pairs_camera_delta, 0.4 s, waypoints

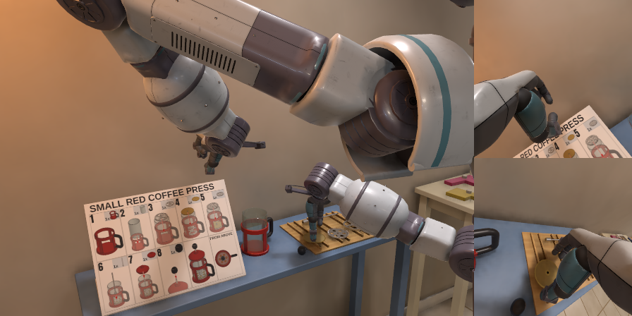R 268 242 1370, 2 95 30, 25 -29 92, 90, tips 21 3 153, 30 113 155, 5 114 154. L -97 14 1161, -27 69 67, 31 72 -61, 12, tips 24 -35 133, 26 -81 135, 8 -54 93. Base. Camera 699, -3 -96 -29

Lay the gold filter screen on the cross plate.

R: position x=-1 y=+16 z=+6 rotation rx=+0.0 ry=+12.5 rz=+3.6 grip=-2 thumb thumb_x=+0 thumb_y=-1 thumb_z=+0 index index_x=+0 index_y=+1 index_z=+0 middle middle_x=+0 middle_y=-1 middle_z=+0 | L: position x=+0 y=+0 z=+0 grip=-1 thumb thumb_x=+0 thumb_y=+0 thumb_z=+0 index index_x=+0 index_y=+0 index_z=+0 middle middle_x=+0 middle_y=+0 middle_z=+0 | base forward=+0 left=+0 turn_left=+0.0
